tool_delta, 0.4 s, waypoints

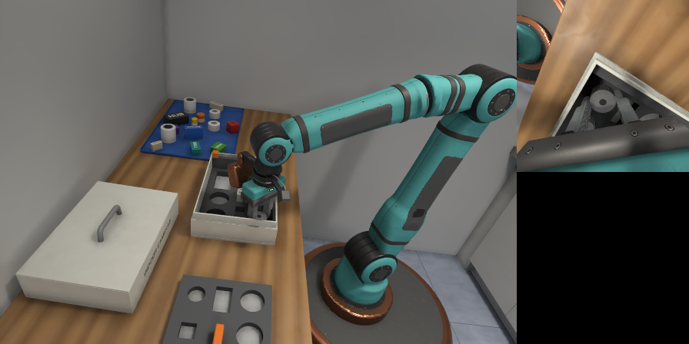R 71 579 651, 0 100 0, -74 0 -68, 43. Base. Camera 1442, 7 55 83, 99 -12 0

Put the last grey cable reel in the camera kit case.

R501501501500500500515 B500500500
